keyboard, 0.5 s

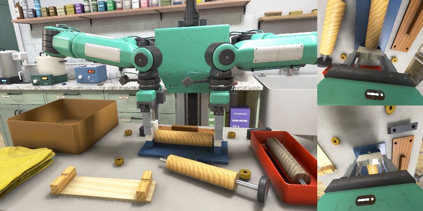R -34 255 637, 0 100 1, 28 -1 96, 75. L 162 254 580, 1 100 1, 28 -1 96, 75. Base. Camera 334, -1 29 96, 100 5 0

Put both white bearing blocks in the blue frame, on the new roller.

R> x11 L> d1 w3 x12
